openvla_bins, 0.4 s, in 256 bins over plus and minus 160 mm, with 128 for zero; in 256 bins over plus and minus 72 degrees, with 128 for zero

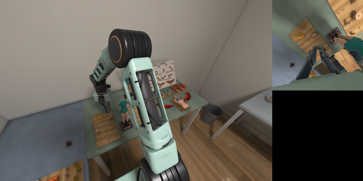R -210 148 739, 1 77 64, 100 -1 1, 13. Base. Camera 766, 0 -77 -64

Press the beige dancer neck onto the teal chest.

139 100 104 128 81 88 0 128 128 128
